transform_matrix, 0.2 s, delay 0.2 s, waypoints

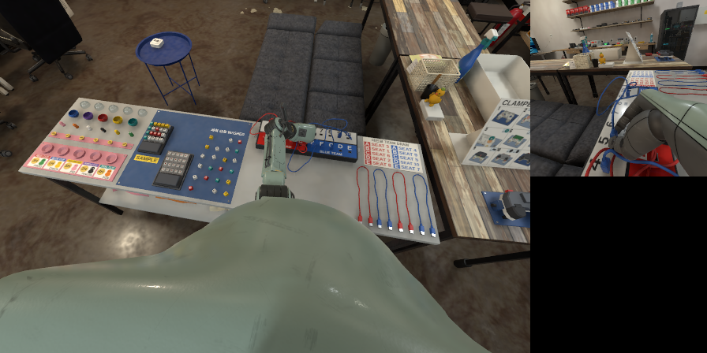R 804 -20 63, 64 1 -77, 2 -100 0, 0, tips 21 42 149, 22 70 151, 8 54 76, -13 52 68. Base. Camera 91 14 876, 46 11 -88, 23 -97 0
matrix: 0.772 0.016 0.635 0.804 0.010 -1.000 0.013 -0.020 0.635 -0.003 -0.772 0.063; gripper: 0.000; thumb: 0.021 0.042 0.149; index: 0.022 0.070 0.151; middle: 0.008 0.054 0.076; ring: -0.013 0.052 0.068
base: 0.000 0.000 0.000

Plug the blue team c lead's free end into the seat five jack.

matrix: 0.755 0.098 0.648 0.803 0.074 -0.995 0.064 -0.017 0.651 -0.001 -0.759 0.056; thumb: 0.022 0.061 0.142; index: 0.025 0.047 0.142
